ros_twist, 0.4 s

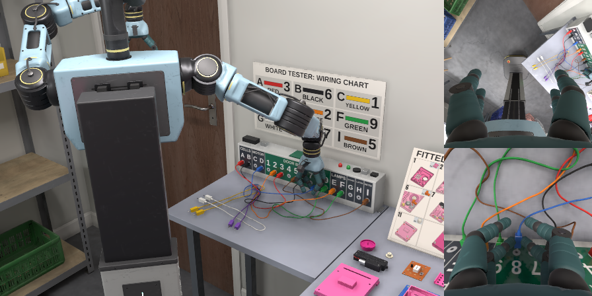R 240 -594 58, 0 0 -100, 68 74 0, 20, tips 18 -18 131, 19 18 131, -19 11 131, -19 -10 131. L 411 -32 530, 0 0 -100, 0 -100 0, 112, tips 19 66 131, 19 -66 131, -19 -66 131, -19 66 131. Base. Camera -1314 -152 936, 91 -8 -40, -11 -99 -5

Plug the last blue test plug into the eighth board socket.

right_twist: {linear: {x: 0.018, y: -0.016, z: -0.002}, angular: {x: 0.00, y: 0.00, z: 0.03}}
right_gripper: {position: 0.020}
right_thumb: {thumb_x: 0.000, thumb_y: 0.000, thumb_z: 0.000}
right_index: {index_x: 0.000, index_y: 0.000, index_z: 0.000}
right_middle: {middle_x: 0.000, middle_y: 0.000, middle_z: 0.000}
right_ring: {ring_x: 0.000, ring_y: 0.000, ring_z: 0.000}
left_twist: {linear: {x: 0.000, y: 0.000, z: 0.000}, angular: {x: 0.00, y: 0.00, z: 0.00}}
left_gripper: {position: 0.112}
left_thumb: {thumb_x: 0.000, thumb_y: 0.000, thumb_z: 0.000}
left_index: {index_x: 0.000, index_y: 0.000, index_z: 0.000}
left_middle: {middle_x: 0.000, middle_y: 0.000, middle_z: 0.000}
left_ring: {ring_x: 0.000, ring_y: 0.000, ring_z: 0.000}
cmd_vel: {linear: {x: 0.000, y: 0.000}, angular: {z: 0.000}}
